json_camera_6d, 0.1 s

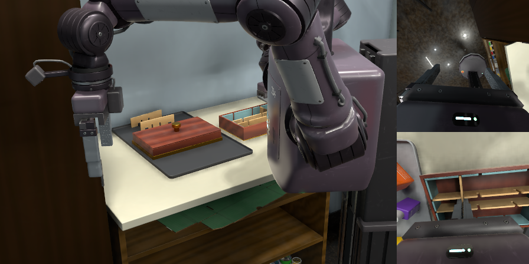R 271 -70 1799, 4 92 39, -85 23 -47, 3. L -166 36 840, 4 92 39, -2 -38 92, 110. Base. Camera 682, -4 -92 -39
{"right": {"position": [0.271, -0.070, 1.799], "rotation": [0.521, 0.311, -0.795, -0.852, 0.232, -0.469], "gripper": 0.003}, "left": {"position": [-0.166, 0.036, 0.840], "rotation": [-0.999, 0.043, -0.003, -0.019, -0.385, 0.923], "gripper": 0.110}, "base": [0.000, 0.000, 0.000]}

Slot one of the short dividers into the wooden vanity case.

{"right": {"position": [0.271, -0.068, 1.799], "rotation": [0.522, 0.309, -0.795, -0.852, 0.232, -0.469], "gripper": 0.014}, "left": {"position": [-0.166, 0.036, 0.841], "rotation": [-0.999, 0.042, -0.003, -0.019, -0.386, 0.922], "gripper": 0.110}, "base": [0.000, 0.000, 0.000]}
